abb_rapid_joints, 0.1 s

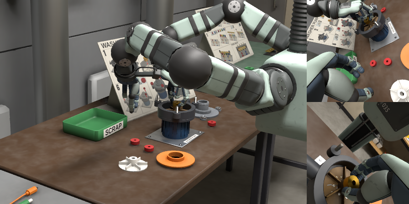R joints 125 -9 28 71 -27 -87 -120, 428 10 118, 0 -1 -100, -100 8 0, 22, tips 16 21 105, 20 55 105, 4 56 105, -8 34 48. L joints 156 68 39 113 53 -35 -97, 426 274 176, 0 0 -100, -47 88 0, 31, tips 13 -18 104, 20 -61 105, 5 -61 105, -8 -34 55. Torso joints 658. Base. Camera -331 1405 643, 49 -81 -32, -85 -53 3
T_ROB_R: MoveAbsJ [125.2,-8.8,28.3,71.1,-26.6,-87.5,-119.7], vmax, fine, tool0;
T_ROB_R: g_MoveTo 22.4;
T_ROB_R: Set_thumb [15.6,20.8,104.5];
T_ROB_R: Set_index [19.9,55.3,105.0];
T_ROB_R: Set_middle [4.5,56.2,105.3];
T_ROB_R: Set_ring [-8.2,34.3,48.3];
T_ROB_L: MoveAbsJ [156.3,67.9,38.7,113.1,53.4,-35.3,-97.0], vmax, fine, tool0;
T_ROB_L: g_MoveTo 30.8;
T_ROB_L: Set_thumb [12.8,-17.7,104.2];
T_ROB_L: Set_index [19.7,-60.9,105.5];
T_ROB_L: Set_middle [5.4,-61.3,105.0];
T_ROB_L: Set_ring [-8.3,-33.8,55.4];
Set_torso [658.2];
Set_base [0.0,0.0,0.0];

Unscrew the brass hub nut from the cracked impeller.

T_ROB_R: MoveAbsJ [125.2,-8.9,28.3,71.0,-26.5,-87.6,-119.6], vmax, fine, tool0;
T_ROB_R: g_MoveTo 24.4;
T_ROB_R: Set_thumb [14.6,19.8,104.5];
T_ROB_R: Set_index [19.9,57.3,105.0];
T_ROB_R: Set_middle [4.5,59.1,105.3];
T_ROB_R: Set_ring [-8.2,34.7,48.4];
T_ROB_L: g_MoveTo 30.9;
T_ROB_L: Set_thumb [13.1,-17.5,104.5];
T_ROB_L: Set_index [19.7,-60.8,105.5];
T_ROB_L: Set_middle [5.4,-61.2,105.1];
T_ROB_L: Set_ring [-8.2,-33.8,55.5];
Set_base [-0.1,0.2,0.0];
